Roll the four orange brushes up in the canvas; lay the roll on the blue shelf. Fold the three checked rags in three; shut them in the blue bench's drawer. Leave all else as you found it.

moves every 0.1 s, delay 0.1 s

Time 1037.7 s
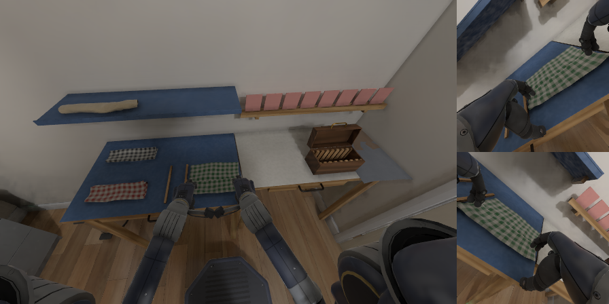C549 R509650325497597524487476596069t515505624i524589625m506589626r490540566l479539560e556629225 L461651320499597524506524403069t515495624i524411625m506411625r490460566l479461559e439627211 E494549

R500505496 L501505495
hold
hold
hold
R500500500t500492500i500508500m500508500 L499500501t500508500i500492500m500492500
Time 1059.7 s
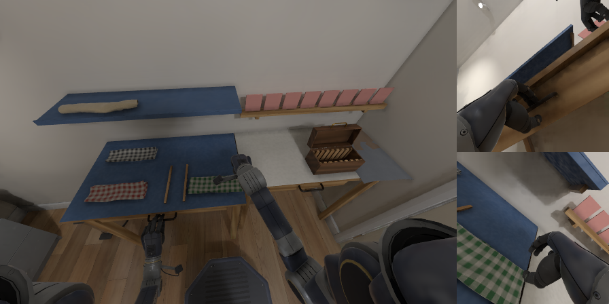C549 R507640349497597525487474596041t515519624i523574626m506574625r490540566l478539560e552633253 L424677307491526596503596474020t515471624i524436626m506435625r490460566l479460560e446628213 E494549

Lt500496500i500506500m500505500
Lt500496500i500506500m500505500
Lt500496500i500506500m500505500
Lt500496500i500506500m500505500
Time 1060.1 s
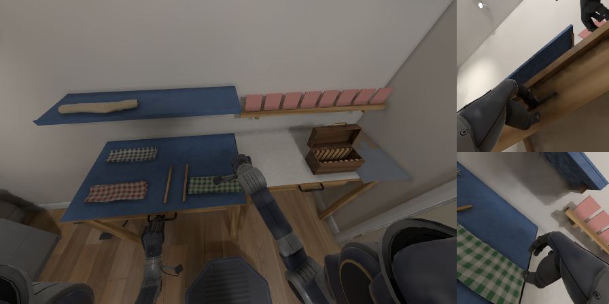C549 R507640349497597526487474596041t515519624i523574626m506574625r490540566l478539560e552633253 L424677307491526596503596474008t515466624i524443626m506442625r490460566l479460560e446628213 E494549

Lt500496500i500506500m500505500
Lt500496500i499501499m500505500
Lt500495500m500504500
Lt500495500
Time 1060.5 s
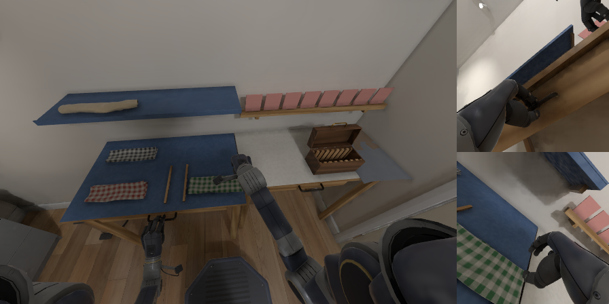C549 R507640349497597526487474596041t515519624i523574626m506574625r490540566l478539560e552633253 L424677308491526596503596474000t515462624i525445627m506447625r490460566l479460560e446628213 E494549

Lt500495498i499507498m500503498r500500499l500500499
Lt502484493i498514496m499508495r500500497l500500498
Lt503474486i496518493m498513492l500500497
Lt503472485i495518492m498513492r500500497
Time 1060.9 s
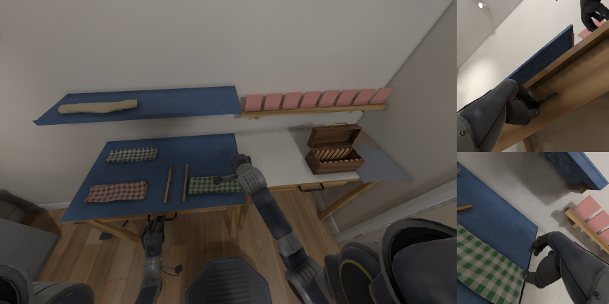C549 R507640349497597526487474596041t515519624i523574626m506574625r490540566l478539560e552633253 L424677308491526596503596474000t516458624i525447626m507450624r490460564l479460558e446628213 E494549

L501500497t503472485i495518492m498513492r500500497l501499498
L501499496m497512493r500500497l501499498
L501499494t503473486r500500497l501499498
L500499492r500500497l500500498
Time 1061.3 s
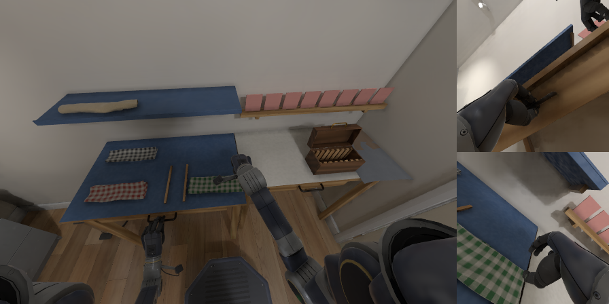C549 R507640349497597525487474596041t515519624i523574626m506574625r490540566l478539560e552633253 L424677307491527596503596474000t515456623i522448626m505452623r491460561l479460555e446628213 E494549

L500499491l500500498
L500499491r500499497l500500498
L500499491
L500499491i497519491l500499498
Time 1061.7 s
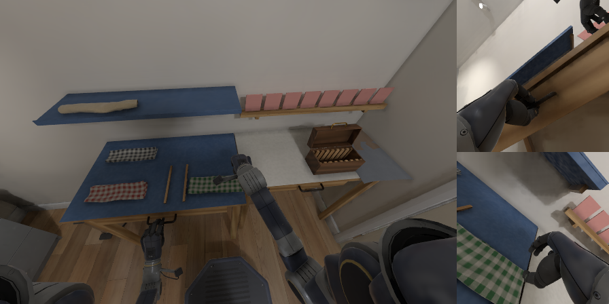C549 R507640349497597526487474596041t515519624i523574626m506574625r490540566l478539560e552633253 L424677304491527596503596474000t515456623i522448626m505452623r491459558l479459553e446628211 E494549

L500499492
Lt503474487i496519492r499499499
hold
hold
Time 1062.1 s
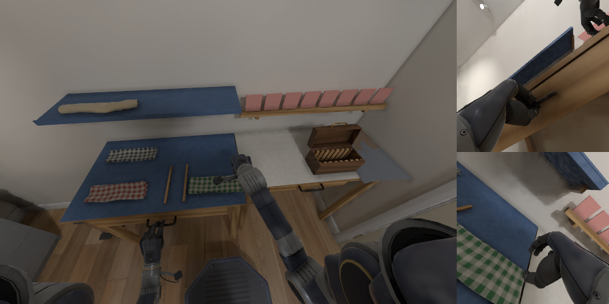C549 R507640349497597526487474596041t515519624i523574626m506574625r490540566l478539560e552633253 L424677303491526596503596474000t516457623i525448626m505453623r490459556l478458551e447627210 E494549

Lr500498500
L501500497
L501500495
L502500491
L502500487
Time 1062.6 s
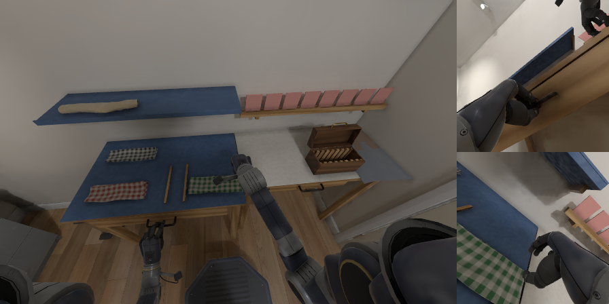C549 R507640349497597525487474596041t515519624i523574626m506574625r490540566l478539560e552633253 L424677301491526596504596474000t516457623i526448626m505453623r490457556l478458551e447627209 E494549

L502500483
L503500479
L503500476
L503500475
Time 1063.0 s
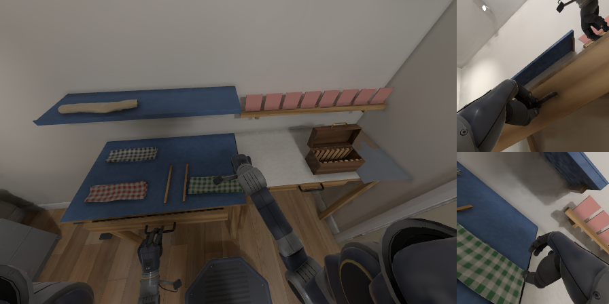C549 R507640349497597526487474596041t515519624i523574626m506574625r490540566l478539560e552633253 L425677295491527596504596474000t516457623i526448626m505453623r490457556l478458551e447626206 E494549

L503500475i493519491
L503500475
L503500475
L503500475
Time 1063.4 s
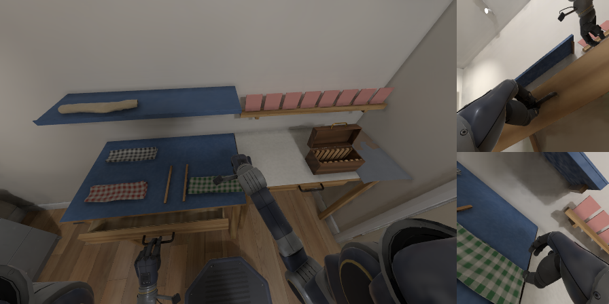C549 R507640349497597525487474596041t515519624i523574626m506574625r490540566l478539560e552633253 L426677284491527596503596474000t515457623i523448626m505453623r490457556l478458551e448623201 E494549

L503499475
L503499475
L503500475
L502500475
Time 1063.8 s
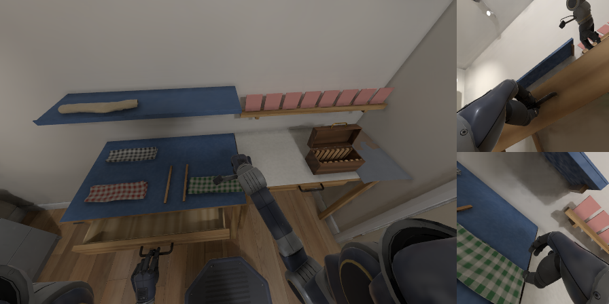C549 R507640349497597525487474596041t515519624i523574626m506574625r490540566l478539560e552633253 L427677274491527596503596474000t515457623i523448626m505453623r490457556l478458551e448620197 E494549

L502499478
L502499481
L502500485
L501500490
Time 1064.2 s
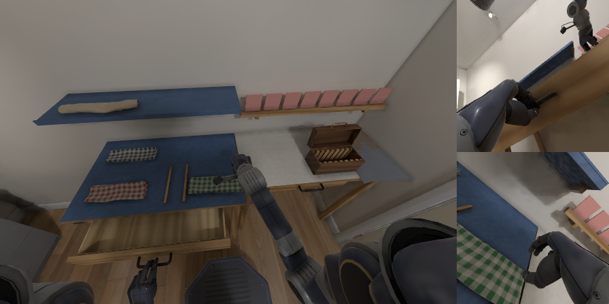C549 R507640349497597526487474596041t515519624i523574626m506574625r490540566l478539560e552633253 L428677267491527596503596474000t515457623i523448626m505453623r490457556l478458551e448619196 E494549

L501500494t503475487i495520490
hold
hold
hold
B496500500
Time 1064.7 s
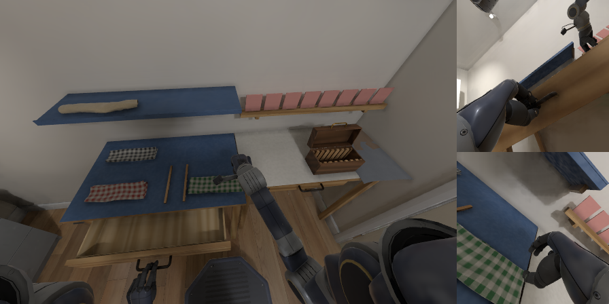C549 R507640349497597526487474596041t515519624i523574626m506574625r490540566l478539560e552633253 L428677266491526596503596474000t516457623i524449625m505454623r490457556l478458551e448619195 E494549

B484500500
L501500496 B470500500
B464500500
B470500500
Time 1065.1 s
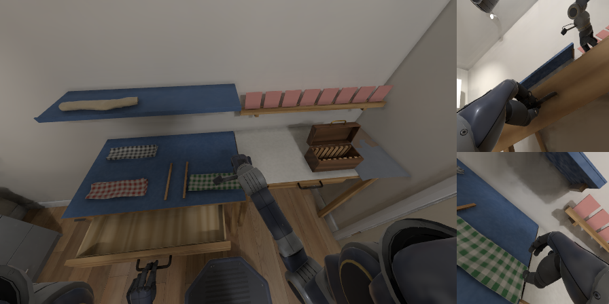C549 R507641348497597525487475596041t515519624i523574626m506574625r490540566l478539560e552633250 L428677264491527596503596474000t516457623i525449625m505454623r490457556l478458551e448619193 E494549

B484500500
L500500504
hold
Lt503475488
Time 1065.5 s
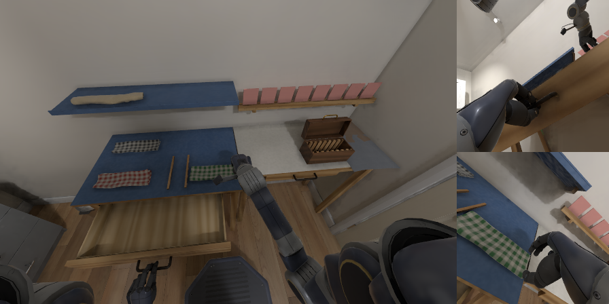C549 R507640350497597526487474596041t515519624i523574626m506574625r490540566l478539560e552633255 L428677266491526596503596474000t515456622i524451625m505456622r490457556l478458551e448619196 E494549

Lt504474486
Lt504474487
hold
hold
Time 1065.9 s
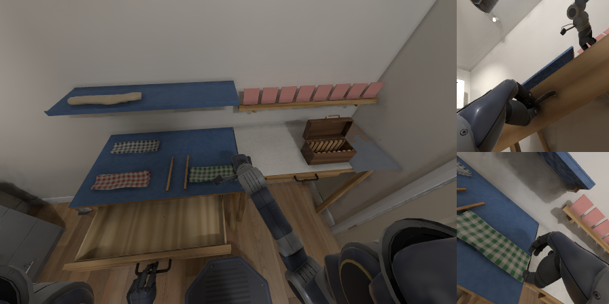C549 R507640349497597526487474596041t515519624i523574626m506574625r490540566l478539560e552633253 L428677266491526596503596474000t515455622i524452625m505456622r490457556l478458551e448619196 E494549

hold
hold
L501499498
L501500496
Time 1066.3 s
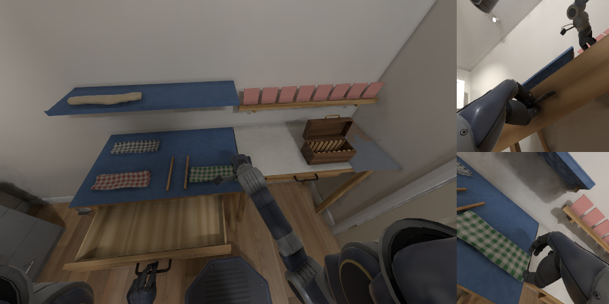C549 R507640349497597525487474596041t515519624i523574626m506574625r490540566l478539560e552633253 L428677265491526596503596474000t515455622i524452625m505455622r490457556l478458551e448619195 E494549

L501499492
L501499489
L502499487
L502499487
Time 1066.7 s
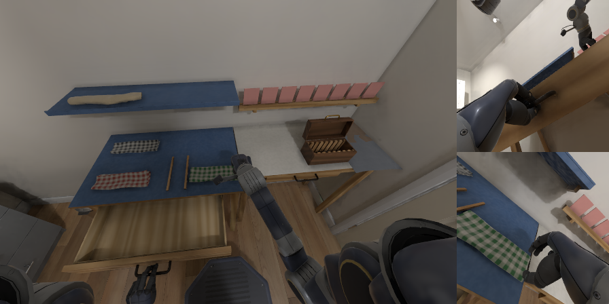C549 R507640349497597525487474596041t515519624i523574626m506574625r490540566l478539560e552633253 L428677263491526596503597474000t515455622i524452625m505455622r490457556l478458551e448619195 E494549

L502499487
L502499487t505474486
L502499487
L502499488
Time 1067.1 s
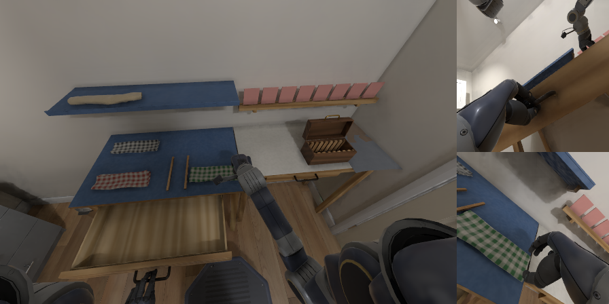C549 R507640349497597525487474596041t515519624i523574626m506574625r490540566l478539560e552633253 L429677258491526596503597474000t515455622i524452625m505455622r490457556l478458551e448618194 E494549

L501499490
L501499492
hold
hold
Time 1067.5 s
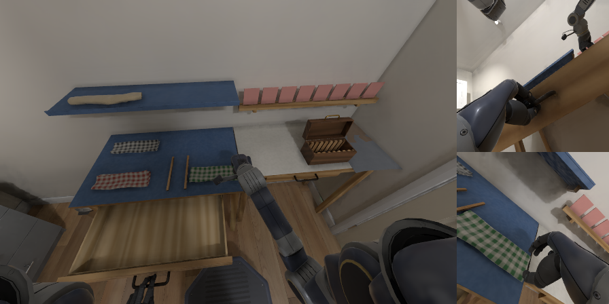C549 R507640349497597526487474596041t515519624i523574626m506574625r490540566l478539560e552633253 L429677256491526596503597474000t515455622i524452625m505456622r490457556l478458551e447618194 E494549

hold
L501499499t502486494i497509496m500504498
Lt500501500i500501500m500501500
L500499499t500501500i500498500m500499500
Lt500502500i500496500m500497500
L501500498499500500500t499502500i500494501m500496500
